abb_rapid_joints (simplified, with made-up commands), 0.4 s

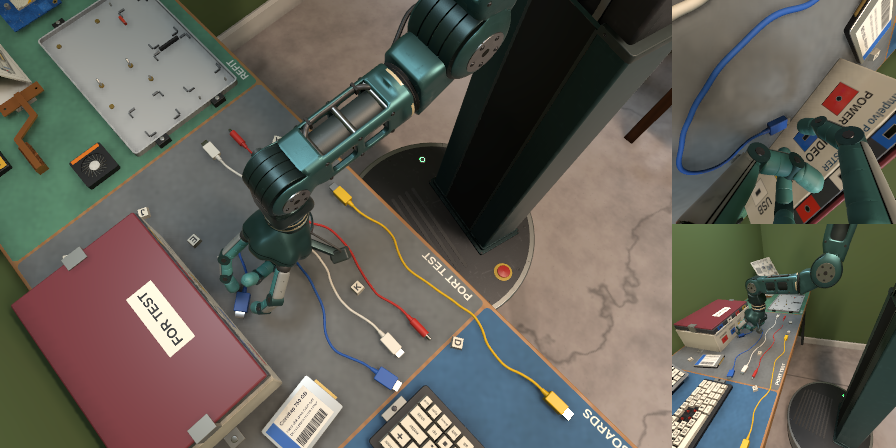R joints -8 3 81 0 -83 -12, 484 75 840, 63 22 -75, 70 25 67, 39, tips 0 30 106, 23 13 152, -23 13 153. Torso joints 823. Base. Camera 444 300 1594, -15 -31 -94, -87 50 -3
MoveAbsJ [-7.7,3.2,81.3,0.3,-82.7,-11.9], v10, fine, tool0;
g_MoveTo 39.1;
Set_thumb [0.0,30.0,106.2];
Set_index [23.2,13.4,152.3];
Set_middle [-23.2,13.4,152.5];
Set_torso [822.9];
Set_base [0.0,0.0,0.0];

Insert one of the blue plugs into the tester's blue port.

MoveAbsJ [-6.9,0.6,87.4,0.6,-85.4,-13.7], v80, fine, tool0;
g_MoveTo 39.5;
Set_thumb [0.0,29.9,106.3];
Set_index [23.3,14.1,152.4];
Set_middle [-23.6,13.6,152.6];
